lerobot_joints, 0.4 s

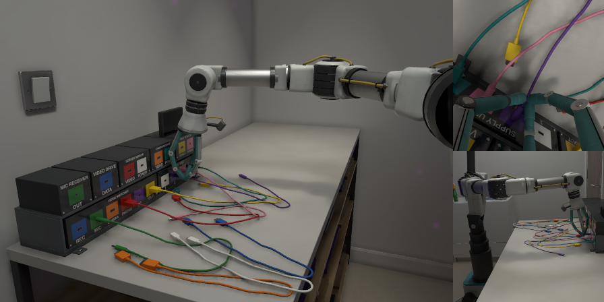R joints 102 53 -94 69 -91 79 104, 713 -368 45, 21 -1 -98, -4 100 -1, 0, tips 0 -10 199, 3 2 199, -3 4 197. Torso joints 247. Base. Camera 199 549 393, 37 -89 -25, -93 -38 -1
{"j1.pos": 102.1, "j2.pos": 53.0, "j3.pos": -93.8, "j4.pos": 68.7, "j5.pos": -91.4, "j6.pos": 79.0, "j7.pos": 103.6, "grip.pos": 0, "thumb_x.pos": 0.0, "thumb_y.pos": -9.6, "thumb_z.pos": 198.7, "index_x.pos": 3.3, "index_y.pos": 1.6, "index_z.pos": 199.1, "middle_x.pos": -3.1, "middle_y.pos": 3.5, "middle_z.pos": 197.4, "t1.pos": 247.2, "forward.pos": 0.0, "left.pos": 0.0, "turn_left.pos": 0.0}

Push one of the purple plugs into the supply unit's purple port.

{"j1.pos": 102.4, "j2.pos": 54.3, "j3.pos": -93.6, "j4.pos": 70.9, "j5.pos": -91.7, "j6.pos": 78.8, "j7.pos": 104.4, "grip.pos": 14, "thumb_x.pos": 0.0, "thumb_y.pos": -18.6, "thumb_z.pos": 199.4, "index_x.pos": 17.0, "index_y.pos": 9.8, "index_z.pos": 198.9, "middle_x.pos": -16.1, "middle_y.pos": 8.9, "middle_z.pos": 199.2, "t1.pos": 247.2, "forward.pos": 0.1, "left.pos": 0.0, "turn_left.pos": 0.0}
